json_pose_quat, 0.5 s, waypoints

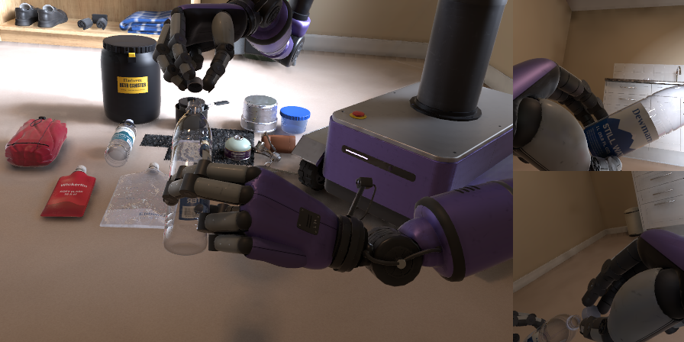R 811 -173 457, 57 63 -53, 82 -52 25, 18, tips 26 56 218, 42 98 219, 11 102 219, -18 75 98, -39 73 89. L 962 13 315, 33 -90 -29, -68 -1 -73, 61, tips 27 -39 217, 41 -126 219, 11 -126 218, -18 -76 98, -39 -73 89. Camera 1433 587 755, -65 -61 -45, -70 71 7
{"right": {"position": [0.811, -0.173, 0.457], "rotation": [0.127, -0.737, -0.473, -0.466], "gripper": 0.018, "thumb": [0.026, 0.056, 0.218], "index": [0.042, 0.098, 0.219], "middle": [0.011, 0.102, 0.219], "ring": [-0.018, 0.075, 0.098], "little": [-0.039, 0.073, 0.089]}, "left": {"position": [0.962, 0.013, 0.315], "rotation": [0.100, 0.403, -0.695, 0.587], "gripper": 0.061, "thumb": [0.027, -0.039, 0.217], "index": [0.041, -0.126, 0.219], "middle": [0.011, -0.126, 0.218], "ring": [-0.018, -0.076, 0.098], "little": [-0.039, -0.073, 0.089]}}

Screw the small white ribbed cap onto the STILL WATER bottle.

{"right": {"rotation": [0.066, -0.670, -0.564, -0.478], "gripper": 0.003, "thumb": [0.030, 0.093, 0.206], "index": [0.038, 0.082, 0.213], "middle": [0.010, 0.086, 0.212], "ring": [-0.017, 0.075, 0.098], "little": [-0.038, 0.073, 0.089]}, "left": {"gripper": 0.046, "thumb": [0.030, -0.069, 0.210], "index": [0.039, -0.108, 0.215], "middle": [0.010, -0.114, 0.215], "ring": [-0.018, -0.076, 0.097], "little": [-0.038, -0.073, 0.089]}}
